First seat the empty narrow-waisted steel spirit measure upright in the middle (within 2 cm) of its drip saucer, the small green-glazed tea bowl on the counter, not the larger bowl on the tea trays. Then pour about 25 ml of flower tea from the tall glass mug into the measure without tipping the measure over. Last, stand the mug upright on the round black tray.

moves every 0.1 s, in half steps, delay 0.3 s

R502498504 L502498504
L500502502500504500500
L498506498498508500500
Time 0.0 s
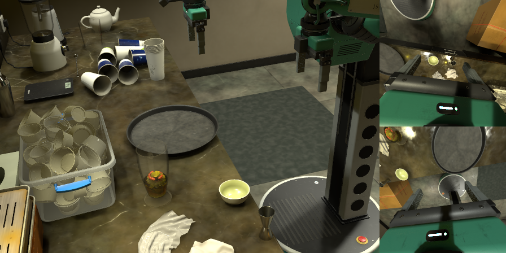C531 R494635590500600500477500597110e505584683 L565634511501600500523500403110e656588492

L494516492496518498500
L489528486496530496496
L485540479494540494500
L479550473492550494495
L477556471490558494500
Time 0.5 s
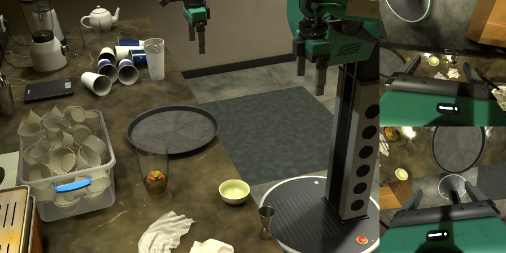C531 R494635590500600500477500597110e505584683 L564636510502600498513498401110e654590491

L475560471490560492500
L475558469490560492500
L475560469490562494496
L475558469490562494500
L475558469490560494500
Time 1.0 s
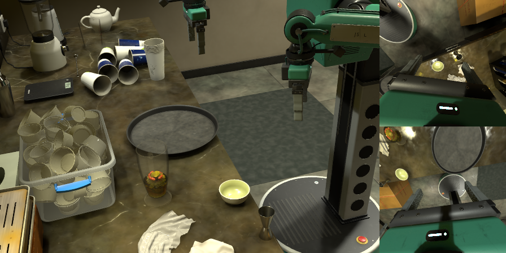C531 R494635590500600500477500597110e505584683 L557652502506599489463492408104e646598487

L473558469490560494500
L471558469490562494496
L473558469490562492500
L473558469490560492500
L471558471490562494500
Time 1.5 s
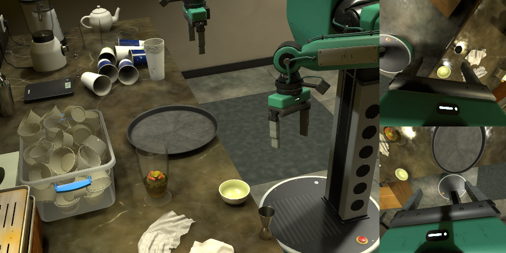C531 R494635590500600500477500597110e505584683 L549670492502597477414490450096e638600485

L471556471490560494496
L473556471490560494500
L471554471492558494500
L475550475492554494500
L479540481492544496496
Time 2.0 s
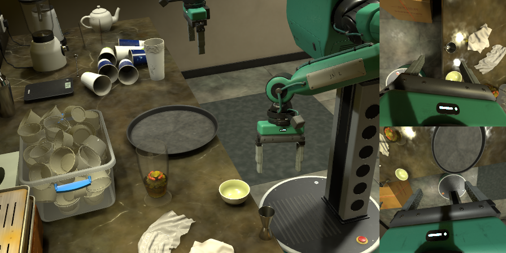C531 R494635590500600500477500597110e505584683 L541687483494595470400495505092e629597484

L485526487496530498500
L492516492498520498500
L496506498498512500500
L500500502
hold
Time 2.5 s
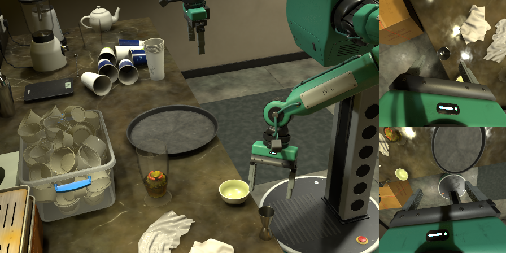C531 R494635590500600500477500597110e505584683 L535698477486594469409500541088e622597484

hold
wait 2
L504496504
L504494504
hold
hold
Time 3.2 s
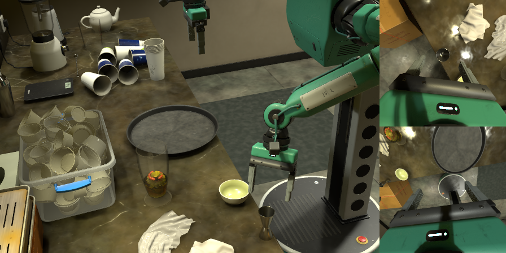C531 R494635590500600500477500597110e505584683 L535698477485594469410500543088e622597484

hold
L500508500
L500524496500500500494
L497542488
L493558484500500500493
L493556484
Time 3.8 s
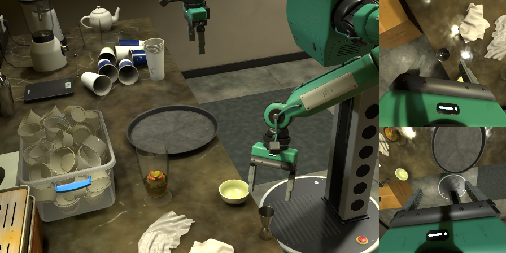C531 R494635590500600500477500597110e505584683 L535699477485594469410500543088e622597484

L495544488500500502493
L498528492
L500514498498500500500
hold
L502498502
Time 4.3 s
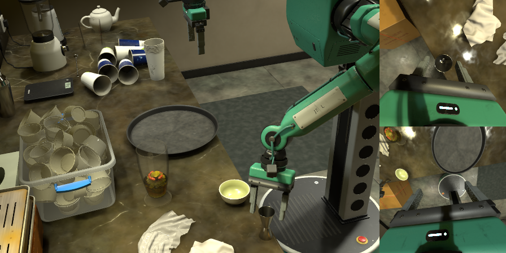C531 R493636590500600500477500597110e505584683 L533713473486594469410500543068e612600484

hold
L502496502500500500460
L502496502500500500460
L502498502500500500460
L502498502500500500460
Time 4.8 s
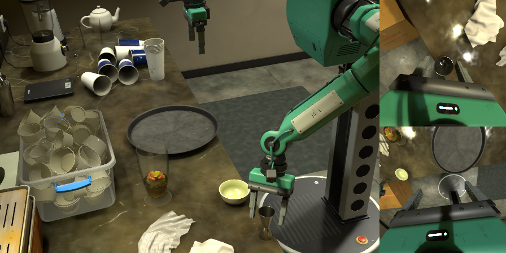C531 R494635590500600500477500597110e505584683 L533715472486594469410501543068e610600485

L502498504500500502490
L502498504500500502490
L502498502500500500490
hold
hold
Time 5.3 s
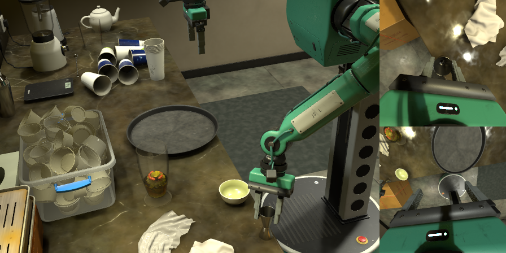C531 R494635590500600500477500597110e505584683 L533715472485594469410500543042e611600485

hold
R502498502
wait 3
L502490502
L502480504
L498466510500504500500
L495456518500508500500
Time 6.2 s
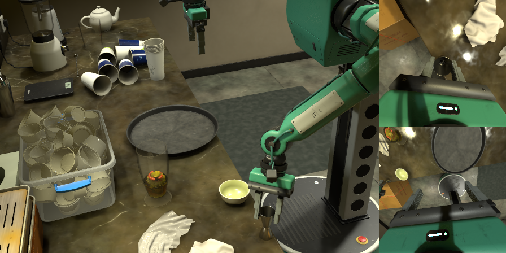C531 R494635590500600500477500597110e505584683 L533715472485594469410500543042e610600485

L489454530500514500500
L482456543500522500500e500484504
L476462555500528500500e492486504
L471470563500532500500e480484507
L471478567498534500500
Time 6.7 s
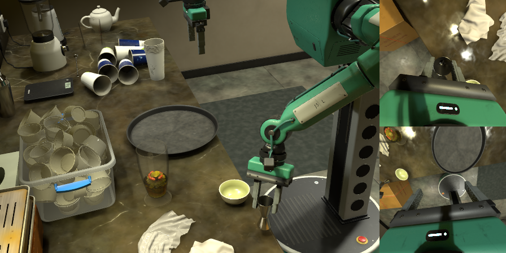C531 R494635590500600500477500597110e505584683 L531706477483594471414500550042e615596485

L471482569500536500500
L471488569500536500500
L471496567500534500500
L473500565500534500500
L475502563500532502500
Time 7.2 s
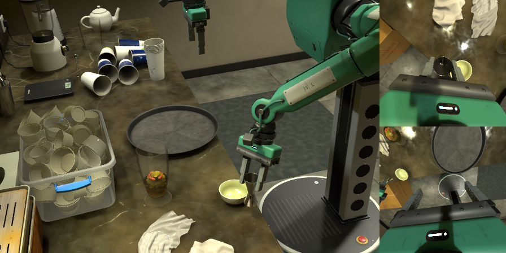C531 R493636590500600500477500597110e505584683 L523699494475594477433500574042e608591487

L478502555500528502500
L484502543500522500500
L491504528502514500500
L495502516
L500500506500502500500
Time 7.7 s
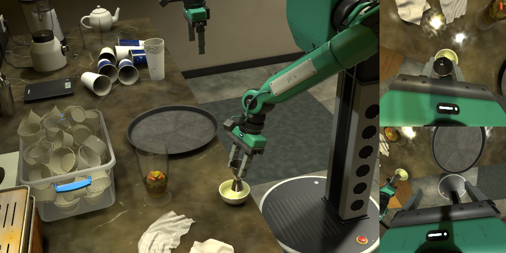C531 R493636590500600500477500597110e505584683 L515700510469594485458501591042e598588491

hold
hold
hold
L502506502e492512498
L502518502
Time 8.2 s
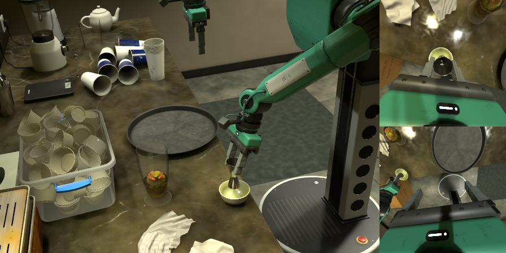C531 R494635590500600500477500597110e505584683 L514701512469594487462500593042e597588491

L502532500
L502540498
L502538500
L502530502
L502518502
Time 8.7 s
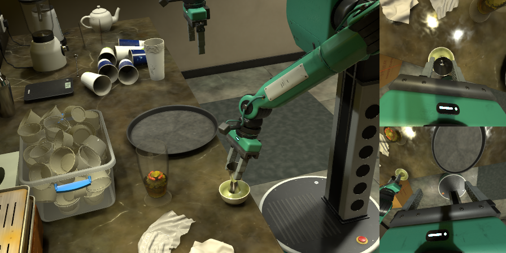C531 R494636590500600500477500597110e505584683 L514708512469594487462500593042e594592491

L502506502
L502500502
L502498502500500500522
L502498502
hold
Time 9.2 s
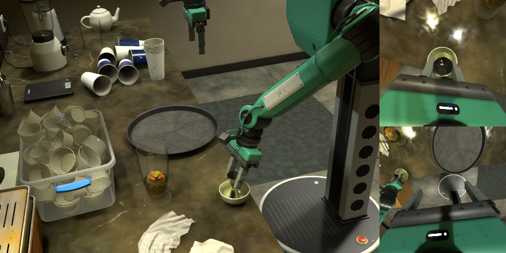C531 R494635590500600500477500597110e505584683 L514713512469594487462500593042e591595491

hold
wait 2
L502486504
L502472504
L508452504e526482497
L518436505500500500540
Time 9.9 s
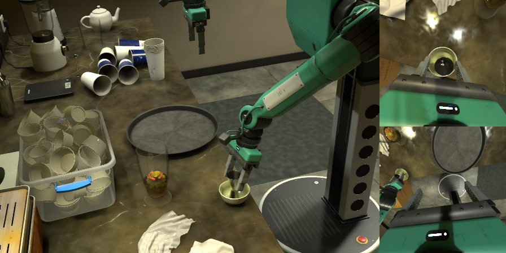C531 R494635590500600500477500597110e505584683 L514713511469594487462500593064e591595491

L534424511500500500540
L551422514500500500531
L561430515
L561444515
L549462514
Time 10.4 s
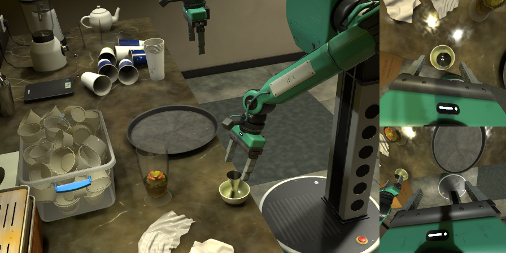C531 R494636590500600500477500597110e505584683 L519698513468594487462500593109e607588489

L530476511
L514488505e514506497
hold
hold
hold
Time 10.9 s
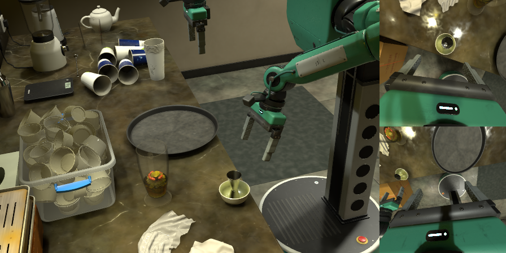C531 R494635590500600500477500597110e505584683 L531686516468594487462500593110e622589487

hold
L502496498498500502500
L500496490498498504500
L499496478496496508500
L497494466494496510500
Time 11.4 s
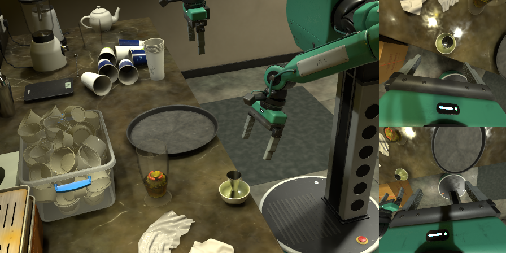C531 R494635590500600500477500597110e505584683 L531686516469594487462500592110e622589487

L494492456495496514500
L492494448493494518500
L492498444493492520500e548562488
L488500444491494522500e546572490
L484506449491494522500e540580492
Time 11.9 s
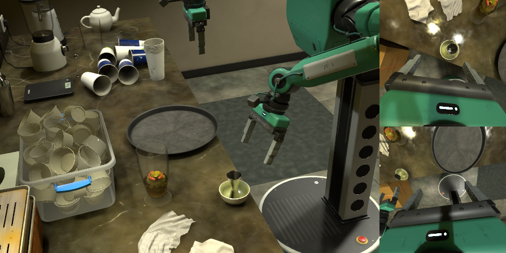C531 R494635590500600500477500597110e505584683 L530686508461591483459500591110e629594485

L480510455491494524500e532594497
L473514467491496524500e526608501
L463516482489500524500e512620503
L452518498489502524500e496628508
L441518515491504524500e481626513
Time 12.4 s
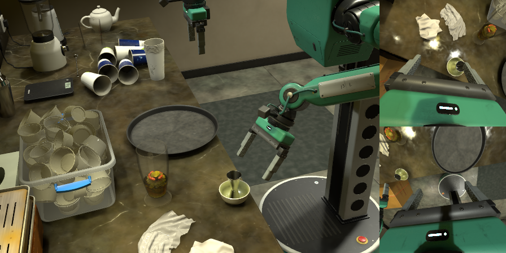C531 R494636590500600500477500597110e505584683 L525687493445579474454497589110e641614483

L427510531491506524500e465616516
L420502545489508524500e451606520
L416494558489510524500e441598525
L415486568489512524500e431584527
L419480574489512522500e429568527
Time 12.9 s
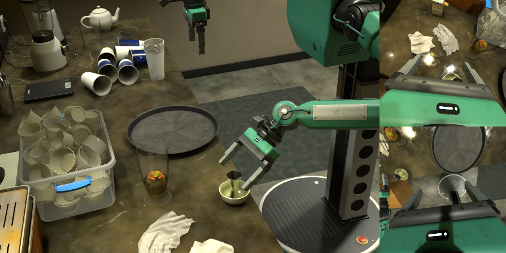C531 R494635590500600500477500597110e505584683 L508692495426561470458495591110e635651486

L425472573489512520500e431554525
L433470571489510518500e433544525
L443470566491510516500e441536523
L456470556493508514500e451526520
L470476541494506510500e465516514
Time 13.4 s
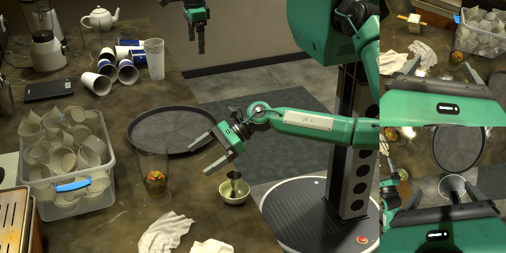C531 R493635590500600500477500597110e505584683 L487689511414543473468497595110e621666492

L483484527496504506500
L495492514
hold
hold
L492502498
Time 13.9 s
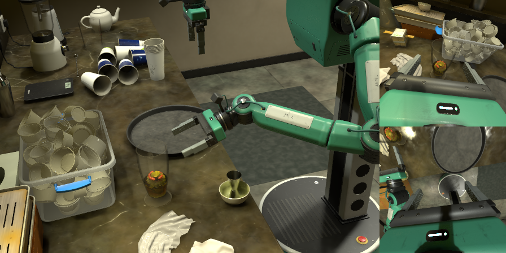C531 R493636590500600500477500597110e505584683 L475683524408531476475500597110e609672496

L480506497
L460514494
L443520488
L435522487
L437522487
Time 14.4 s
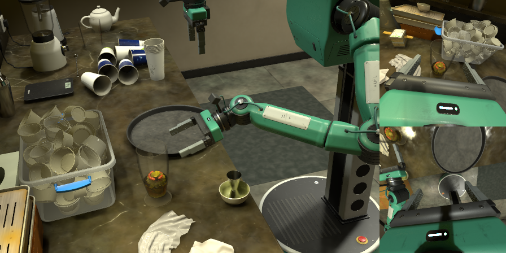C531 R494635590500600500477500597110e506584683 L473684524408531476475500597110e607673497

L450516490
L462510494
L478506497
L488502499
hold
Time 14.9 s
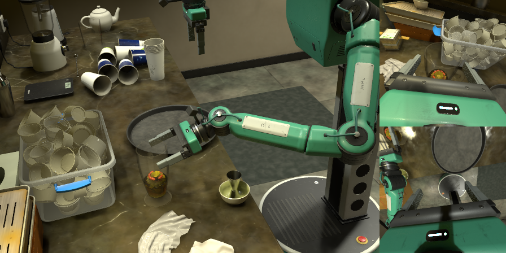C531 R493636590500600500477500597110e506584683 L456690520408531476475500597110e594677504

hold
L502496502500500500460
L502498502500500500460
L502498502500500500460
L502498504500500500460
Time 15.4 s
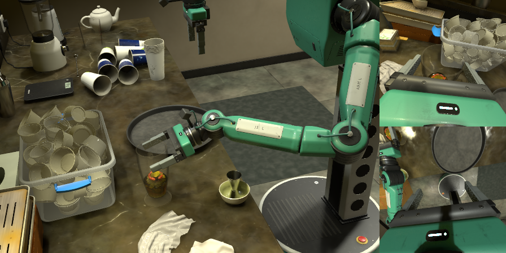C531 R494635590500600500477500597110e506584683 L453691519408531476475500597110e592677504

L502498504498500500490
L500498504498500500490
L500498502500500500490
hold
hold
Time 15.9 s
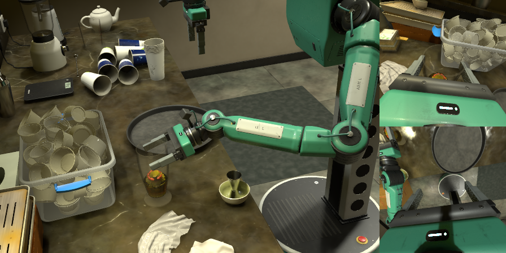C531 R494635590500600500477500597110e506584683 L453691519408531476475500597090e592677504

hold
L502498504
hold
hold
L500492502
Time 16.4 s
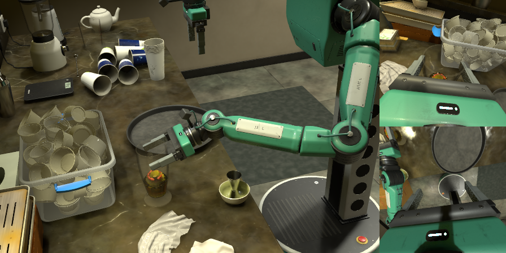C531 R494635590500600500477500597110e505584683 L453691519408531476475499597090e592677504

L502486504
L506474504502502500500
L514460507504502502500
L526456511508504504500
L541460516516506505500
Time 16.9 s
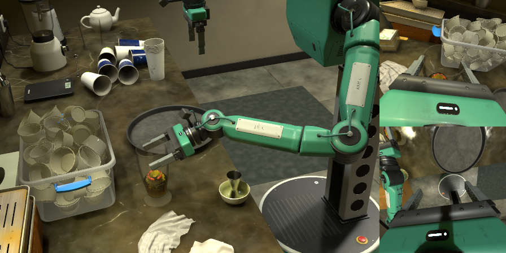C531 R493636590500600500477500597110e506584683 L453691519408531476475500597090e592677504

L555470522522508505500e547494480
L567480525526508507500e559496481
L573486527530510507500e567492479
L575488527532510507500e571488479
L577492529532510507500e573486483
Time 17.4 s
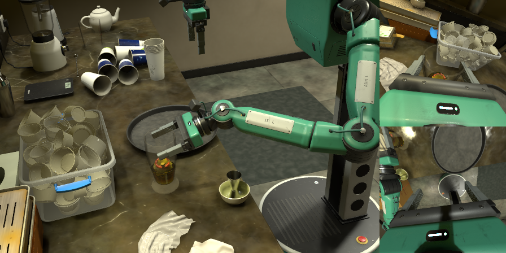C531 R493635590500600500477500597110e506584683 L461683522407532485480487597090e600672499

L575494527532510507500e573484485
L573498521530510507500e572480487
L569502515530510505500e568480491
L564504509530508503500e564480493
L560508503528508503500
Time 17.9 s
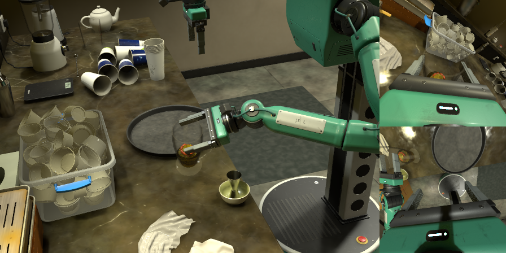C531 R494636590500600500477500597110e505584683 L483681529404529505491455589090e624667492

L558510502526508503500
L554510500526506501500
L548512498526506501500
L540512498524504501500
L534514497522504501500
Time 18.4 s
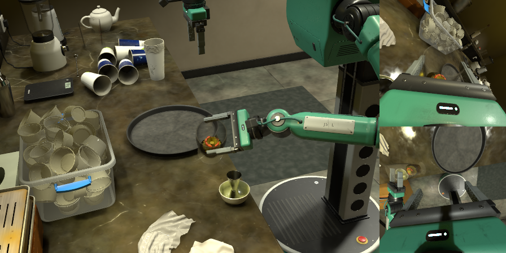C531 R493636590500600500477500597110e505584683 L500684530405524520499433575090e641661491

L526512497520502501500
L522512497520502501500
L518512497518502499500
L516510497516502499500
L514506497514502501500
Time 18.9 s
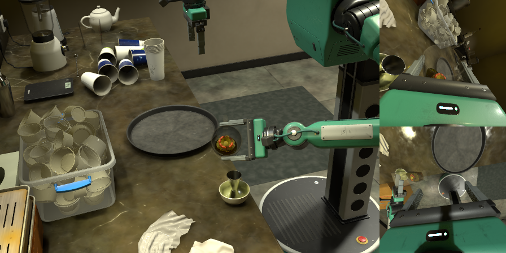C531 R493635590500600500477500597110e505584683 L508688529406519527501421562090e649659492

L510504500512500501500
hold
L504496504506500500500
hold
hold
